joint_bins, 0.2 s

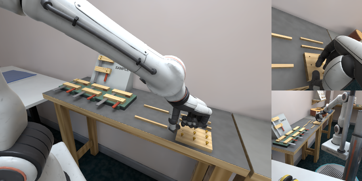R joints 29 -11 131 25 26 -49, 518 -177 51, 8 -1 -100, 97 -21 8, 2, tips 25 50 155, 26 85 157, 9 61 106, -14 57 94, -30 56 85. Torso joints 388. Base. Camera 95 -330 392, 65 63 -42, 72 -69 6

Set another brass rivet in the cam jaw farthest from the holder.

135 133 123 137 131 112 3 128 128 128 128 128 128 128 128 128 128 128 128 128 128 128 128 128 128 128
